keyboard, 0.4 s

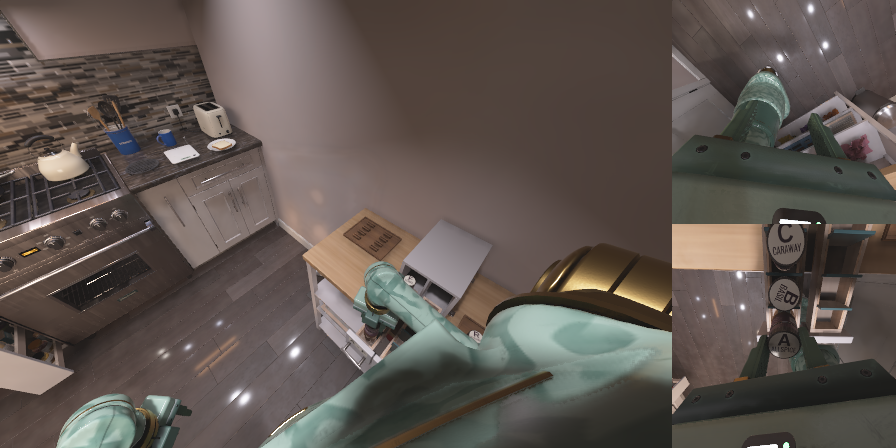R 104 635 250, 1 100 -1, 87 -1 -49, 40. L -336 643 16, 0 100 1, 6 -1 100, 71. Base. Head -31 45. Camera 1660, 0 70 71, 100 0 0

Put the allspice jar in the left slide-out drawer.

R> f29 x10
